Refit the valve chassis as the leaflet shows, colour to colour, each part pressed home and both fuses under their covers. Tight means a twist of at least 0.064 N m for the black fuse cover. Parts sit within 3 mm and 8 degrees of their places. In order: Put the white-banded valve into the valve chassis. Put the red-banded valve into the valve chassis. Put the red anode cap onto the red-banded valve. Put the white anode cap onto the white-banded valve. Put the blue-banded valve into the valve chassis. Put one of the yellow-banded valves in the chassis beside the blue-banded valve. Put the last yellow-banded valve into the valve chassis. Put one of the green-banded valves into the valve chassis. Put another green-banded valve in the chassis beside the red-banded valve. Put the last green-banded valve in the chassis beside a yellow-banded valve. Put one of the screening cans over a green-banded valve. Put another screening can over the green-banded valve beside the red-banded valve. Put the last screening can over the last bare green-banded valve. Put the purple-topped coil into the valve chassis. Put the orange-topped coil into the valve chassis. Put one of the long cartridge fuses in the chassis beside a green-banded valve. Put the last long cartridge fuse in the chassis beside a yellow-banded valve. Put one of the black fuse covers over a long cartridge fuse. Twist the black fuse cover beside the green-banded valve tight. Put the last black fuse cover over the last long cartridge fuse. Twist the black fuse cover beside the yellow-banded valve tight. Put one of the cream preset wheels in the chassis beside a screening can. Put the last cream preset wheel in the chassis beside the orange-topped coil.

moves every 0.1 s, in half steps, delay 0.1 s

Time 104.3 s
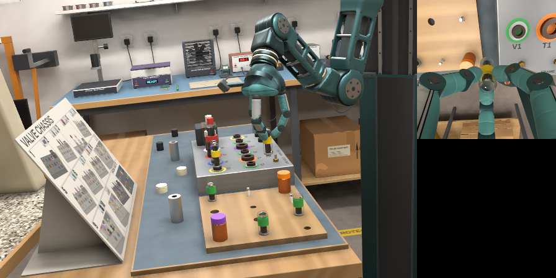C515 R527570526500600499551501586015t500485652i514508652m486508652e581555564

R478500607502510499500
R480502606502510499500
R480500606503510500500
R478500607503510500500
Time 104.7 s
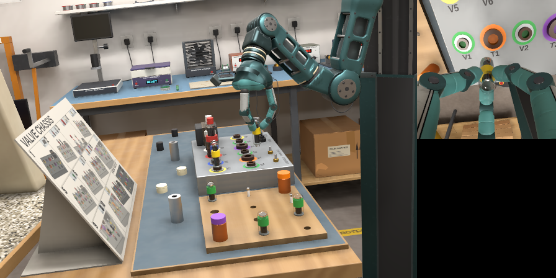C515 R522570550500600499558501582015t500485652i514508652m486508652e582556571

R478500607500510500500
R480500606500510500500
R480500606503512500500
R478502607503514500500
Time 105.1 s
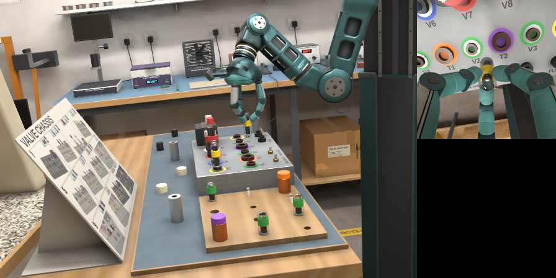C515 R519570571500600498563501578015t500485652i514508652m486508652e579555579

R480502606502516499500
R482506599
R483512588
R490520557503498500500
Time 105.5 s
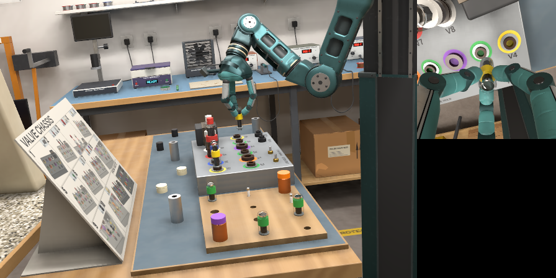C515 R514571597500600499571501571015t500485652i514508652m486508652e574552587

R494524528
R498516510
hold
hold
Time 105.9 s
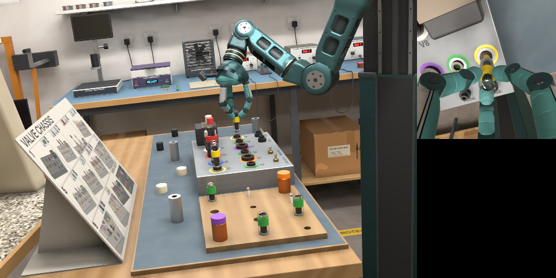C515 R512575605500600500570500571015t500485652i514508652m486508652e574552591

hold
hold
R499504498
R497508497
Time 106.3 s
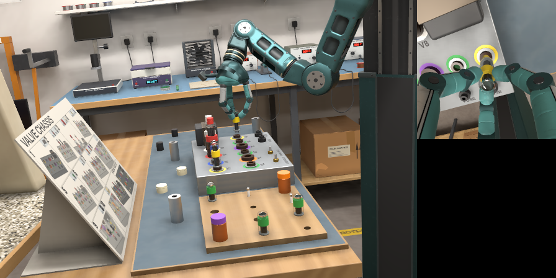C515 R512575605500600500570500571015t500485652i514508652m486508652e574552590

R497512497
R500514500
R501516502
R500520500
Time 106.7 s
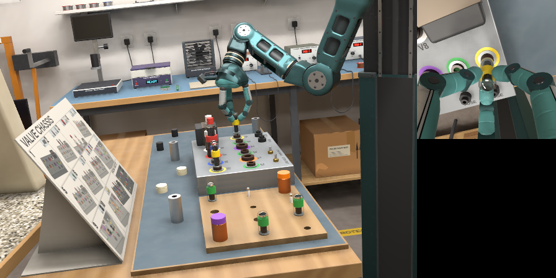C515 R512577605500600500570500571015t500485652i514508652m486508652e574552590

R500522500
R502524499m523486485
R502524499499500498500
R500518500
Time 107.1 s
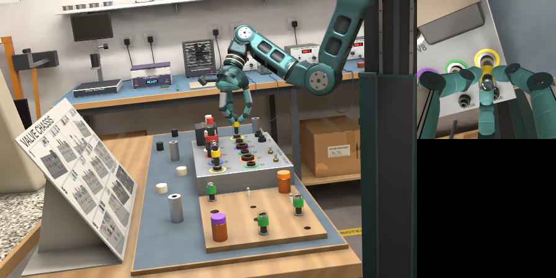C515 R512579605499600500570500571014t500486652i514508652m486508652e575552589

hold
hold
R500508500
R500500500t500514493i483490490m518490489
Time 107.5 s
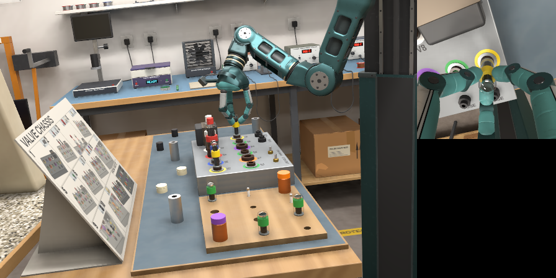C515 R512579605499600500570501571014t500486652i514508651m486508652e575552589

R500500500t500505498i494496497m507496497
Rt500499500i501500500m500500499
Rt500499500m499500500
Rt500498500i501501500m499501500
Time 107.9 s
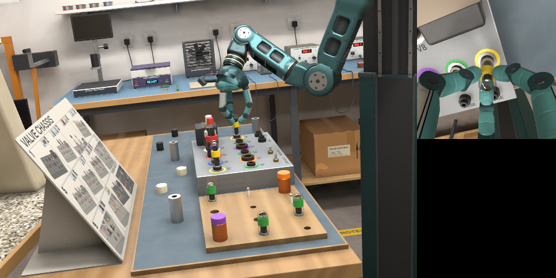C515 R511579605500600500570500571017t500484652i515509652m485508652e575552590

Ri501501500m499501500
Rt500494500i504502500m496503500
Rt500494500i505503500m495503500
Ri503502500m496502500
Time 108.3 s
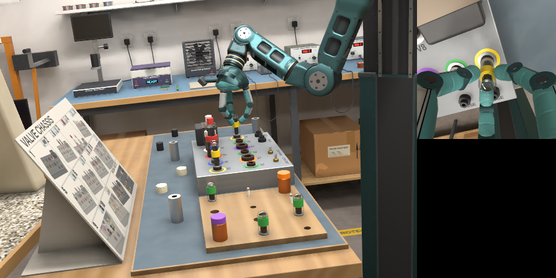C515 R512579605500600500570500571022t500481652i517510652m483510652e575552590

hold
R500496500
R500480500
R499460498500502500500t500498500i501501500m498501500
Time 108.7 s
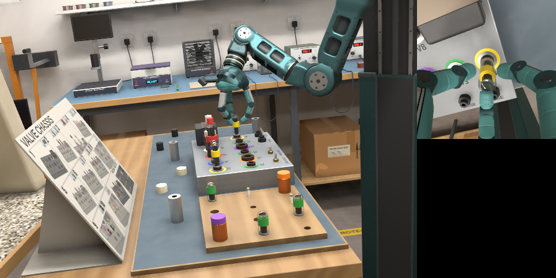C515 R512579605500600500570500571030t500477652i520512652m480512652e575552590

R497444493500510500500
R496438483500518500500
R494446467500522500500
R490460449500520500500
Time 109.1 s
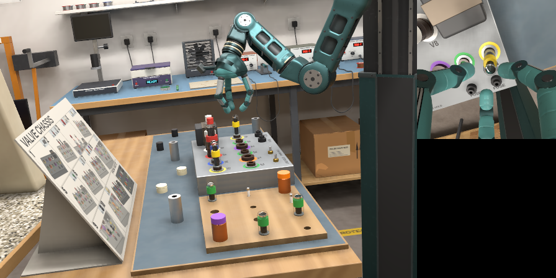C515 R511568603500600500575500566033t500475652i521512652m478513652e571550591

R485470427
R481476410500500500500
R479484401500488500500
R480490398500480500500
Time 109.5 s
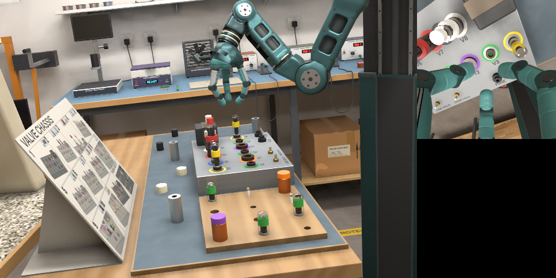C515 R509561591500600500580500559034t500475652i522512652m478513652e567550585

R481494400498480501500
R479498401498482501500
R481500400
R480500398499496498500
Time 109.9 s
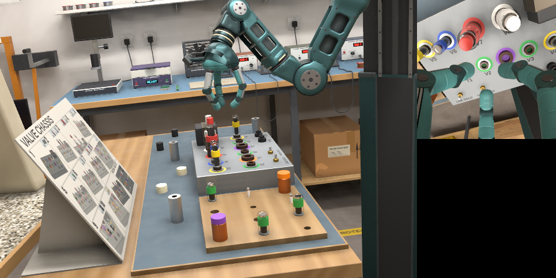C515 R504559566500600500571500570034t500475652i522512652m478513652e563548576

R478500397
R478500397498500501500
R480504395
R481510397
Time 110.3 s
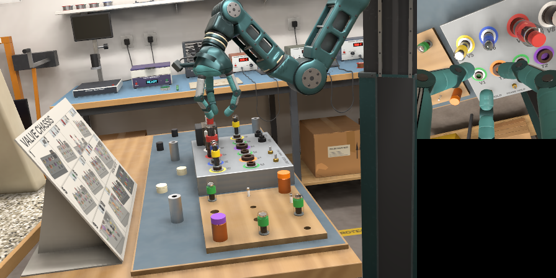C515 R499559543500600500570500572034t500475652i522512652m478513652e559546565

R479520401
R480532405498498501500
R482548417
R484562433
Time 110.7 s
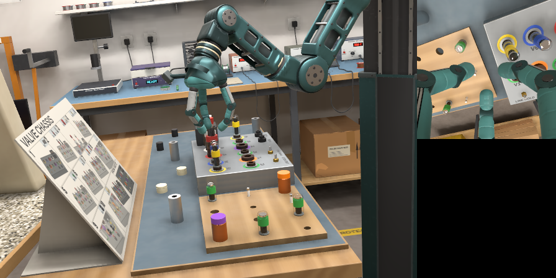C515 R495563521501600500569500572034t500475652i522512652m478513652e557542555

R491572453
R495578471
R497566487
R499548496
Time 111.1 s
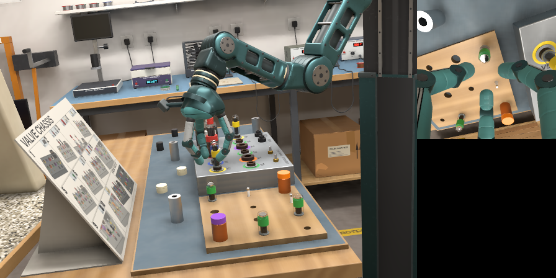C515 R492576510501600500569500572034t500475652i522512652m478513652e559543551

R500526500
hold
hold
hold
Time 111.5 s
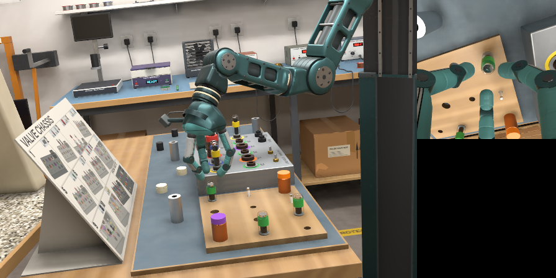C515 R492585509500600500569500572034t500475652i522512652m478513652e561544552

R500522503
R500542503t500502500i498499500m502499500
R501544502t500505500i496498500m504498500
R501536502
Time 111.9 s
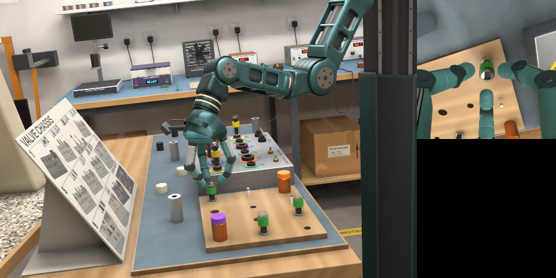C515 R492591509500600500569500572032t500476652i521512652m478512652e562544552

R501522502t500505500i496498500m504498500
Rt500505500i496498500m504498500
Rt500505500i496498500m504498500
Rt500505500i496498500m504498500
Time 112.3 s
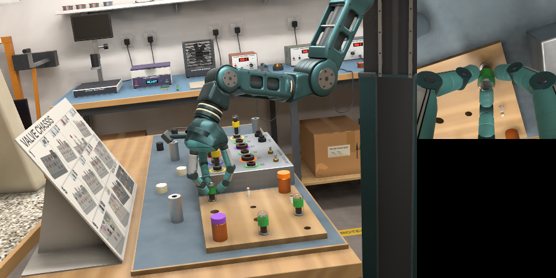C515 R492595509500600499569500572021t500482652i516509652m483510652e562545553

Rt500500501i498499500m504498500
Rt500506497i492495496m508495496
R500498500t500514493i483490490m517490490
R500486500t500517491i480488487m520489487
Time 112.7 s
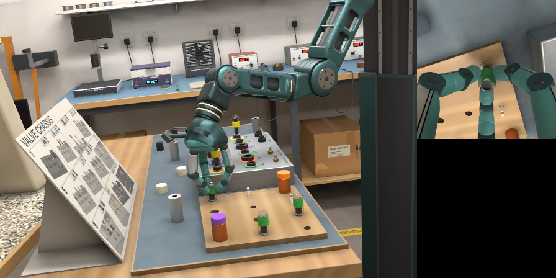C515 R492594509500600499569501572017t500484653i515508652m485509653e563545553

R500468500501500502500
R503444503
R509428508t500515491i480488487
R520426522502498499500t500516491i479488486m520488487
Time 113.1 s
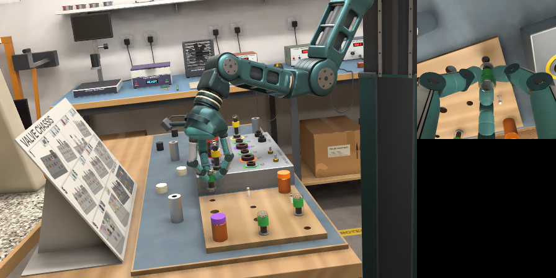C515 R493585510499600500569501572015t500485652i514508652m486508652e562545553

R533434535t500517490i478487485m522488486
R547452552
R559470563500498497500
R566490570
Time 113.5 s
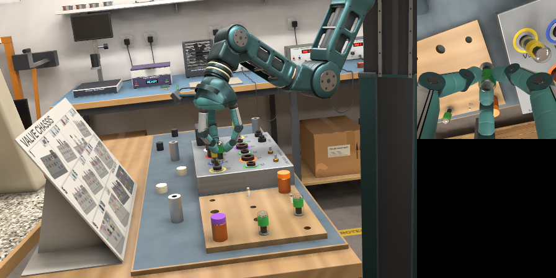C515 R501573519499600500568501573015t500485652i514508652m486508652e564547555

R566504573502498499500
R560516565
R551524554
R532532533500498497500
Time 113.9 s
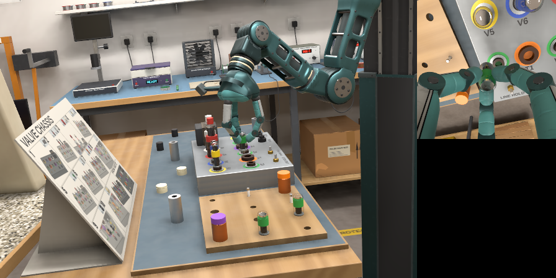C515 R514574533499600500568501574015t500485652i514508652m486508652e576553564

R513532516
R504520505
hold
hold
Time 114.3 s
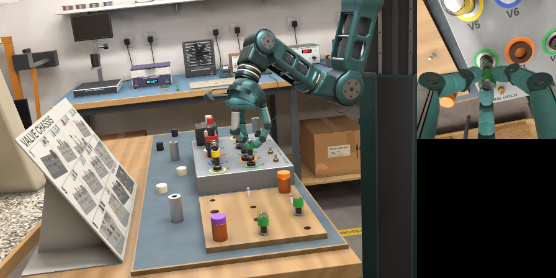C515 R518579537500600500567500574015t500485652i514508652m486508652e583556567

R500500500
hold
R500506500
R499512498
R499516498
R500516500
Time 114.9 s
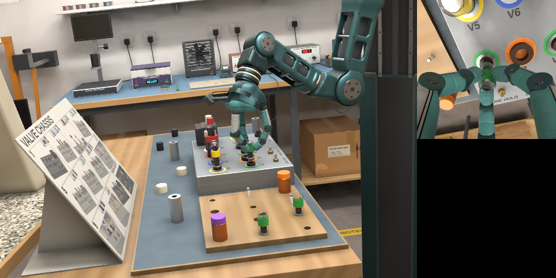C515 R517580536500600500567500574015t500485652i514508652m486508652e583556568

R500516500
R500520500
R500524500
R500526500
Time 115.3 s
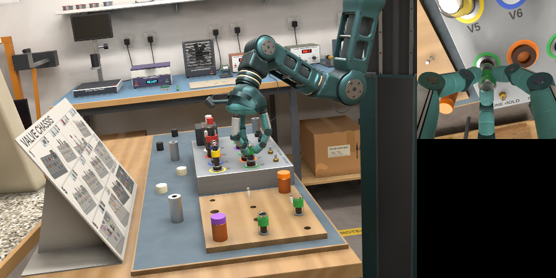C515 R517583536499600500567501574014t500485651i514508651m486508651e584556568

R500524500
R501520502
hold
hold
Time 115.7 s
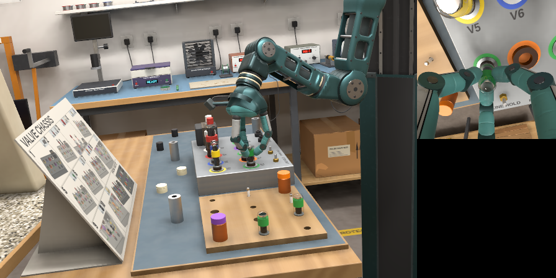C515 R517584536499600500567501574014t500486651i514508651m486508651e585556568

R500510500
R501502502t500513493i483490490m517490490
R500500500t500505498i494496497m506497497
Rt500499500i501500500m499500500
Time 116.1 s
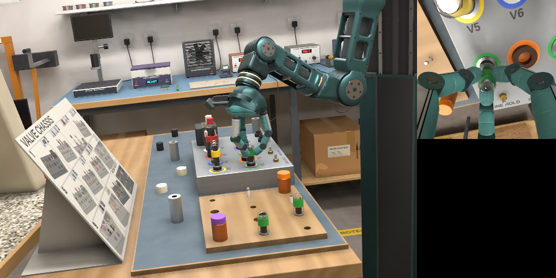C515 R517583536500600500567500574015t500485651i514508651m486508651e585556568

R501502502t500499500
R501502502t500498500i501501500m499501500
Rt500498500i501501500m499501500
Rt500497500i503502500m497502500
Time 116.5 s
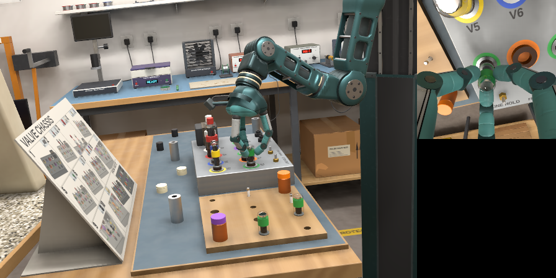C515 R517583536500600500567500574020t500482652i516509652m484509652e585556568

hold
Rt500497500
Rt500497500i502501500m498501500
R500496500i502501501m498501501
R500482500t500498501
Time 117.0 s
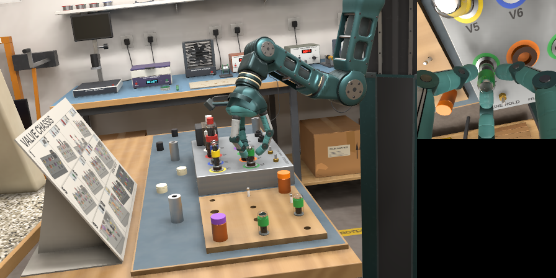C515 R518583536500600500567500574027t500479652i519511652m481511652e585556568

R499466498t500497501i502501501m498501501
R499458493i502501500m498501500
R501462482500498500500
R500470456500496500500
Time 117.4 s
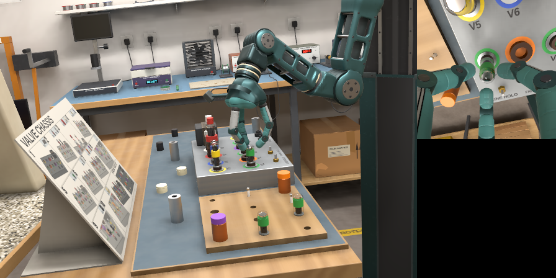C515 R517577536500600500567500574032t500475653i521512652m479512653e582555567

R500478430500494500500
R500488410500492500500
R499492400500490500500
R500494398500488500500
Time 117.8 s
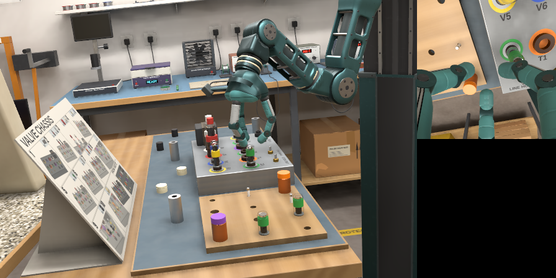C515 R518572522500600500564500577034t500475653i522513652m478513652e577553560

R500496398500488500500
R501498396497488500500
R500502398497488500500
R501504399498488501500
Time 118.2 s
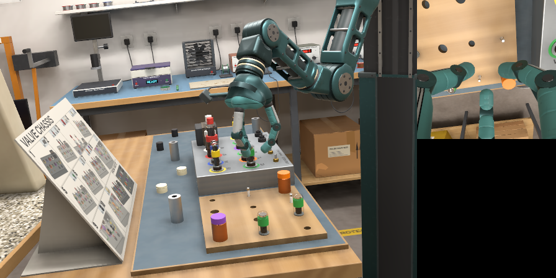C515 R517571499500600501556499583034t500475653i522513652m478513652e571548549

R501508399498488501500
R499516400498488501500
R499524403498490501500
R500536418498492501500
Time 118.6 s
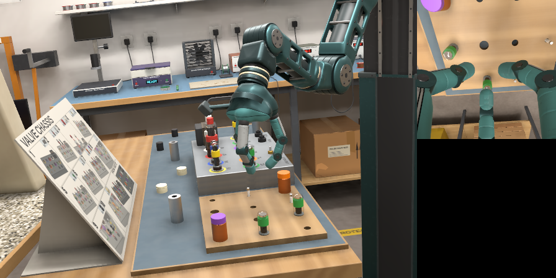C515 R518573480500600501550499587034t500475653i522513652m478513652e568541536

R500546436498492501500
R500546464
R497540487497498500500
R497524500
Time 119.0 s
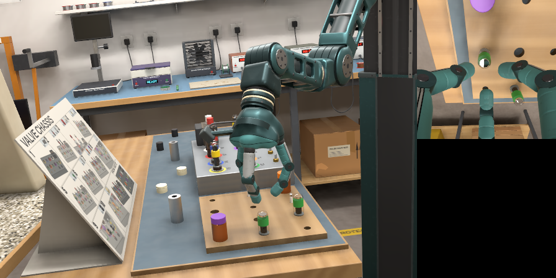C515 R518582463500600501544499590034t500475653i522513652m478513652e566535529

hold
hold
hold
R500520500
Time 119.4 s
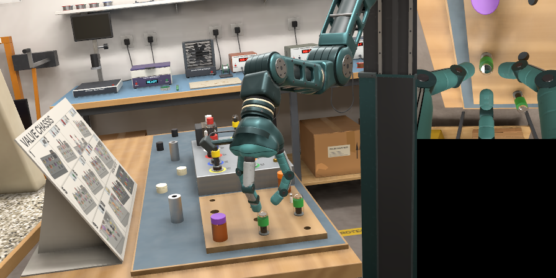C515 R518585462500600500544500590034t500475653i522513652m478513652e566536529

R500540500t500504500i498499500m502499500
R500542500t500506500i496498500m504498500
R499534498t500506500
R500520500t500506500i496498500m504498500
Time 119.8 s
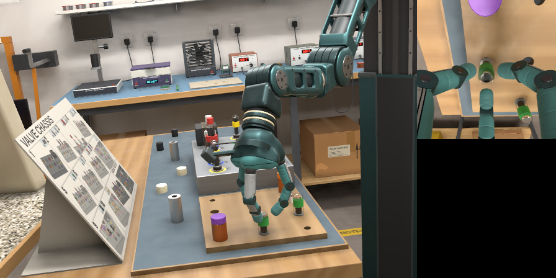C515 R518592462500600500544500590029t500478653i520512652m480512652e567536529

Rt500506500i496498500m504498500
Rt500506500i496498500m504498500
R500500500t500506500i496498500m504498500
Rt500504498i496498498m504498498
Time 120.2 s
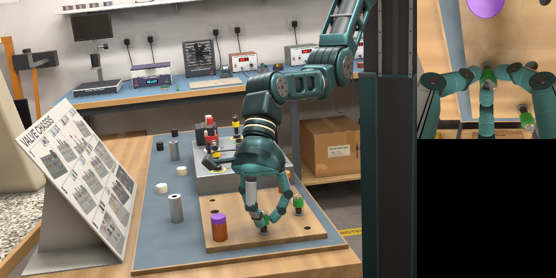C515 R518594462500600500544500590019t500485653i516509653m483510653e567536529

Rt500511494i487492493m513492493
R500498500t500517489i479488486m521488486
R500484500t500519489i476486484m524486484
R501464502498500501500i477487485
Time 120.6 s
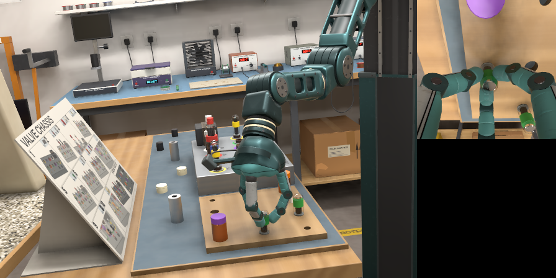C515 R518594462500600500544500590015t500487652i515509652m485509652e567536529

R499440506t500517490m523487485
R496424514
R491420528
R490424544
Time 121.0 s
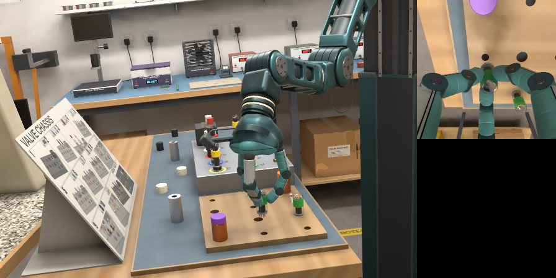C515 R517585463499600499544501590014t500488652i515509652m485509652e567536530

R486436565
R481448582
R482464592
R482476599
